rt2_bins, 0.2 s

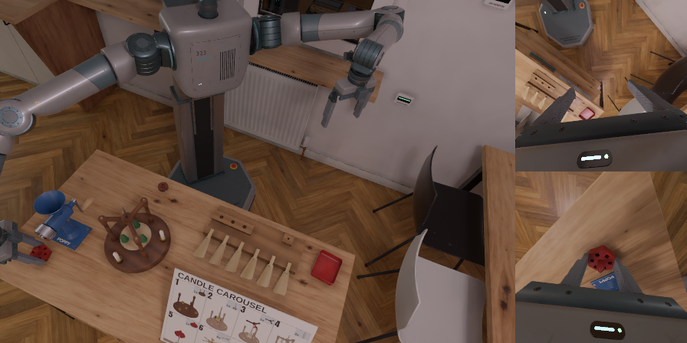R 392 -773 19, 2 31 -95, -100 6 0, 59. L 500 316 406, 0 0 -100, 0 100 0, 128. Base. Camera 1081 -379 1185, -50 33 -80, 44 89 10

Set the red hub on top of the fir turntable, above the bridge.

0 128 122 145 128 128 128 149 128 128 128 128 128 128 0 128 128 128
